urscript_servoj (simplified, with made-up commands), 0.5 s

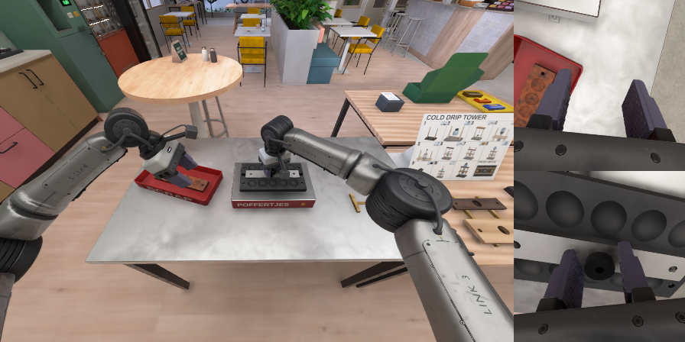R joints 90 12 -92 61 -89 88 -154, 651 -59 117, 0 0 -100, -38 92 0, 38. L joints 79 45 -61 96 -79 91 -38, 549 195 222, 0 -45 -89, -100 -1 0, 54. Torso joints 291. Base. Head 0 49. Camera 238 0 588, 66 0 -75, 0 -100 0
right: servoj([1.5745, 0.2129, -1.6078, 1.0617, -1.5471, 1.5419, -2.6864])
right: rq_move(153)
left: servoj([1.3770, 0.7834, -1.0655, 1.6782, -1.3702, 1.5833, -0.6612])
left: rq_move(108)
set_torso([0.291])
set_base([0.000, 0.000, 0.0000])
set_head([-0.0012, 0.8515])

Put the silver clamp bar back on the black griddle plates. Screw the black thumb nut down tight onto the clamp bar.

right: servoj([1.5758, 0.2133, -1.6073, 1.0625, -1.5463, 1.5430, -2.6875])
right: rq_move(255)
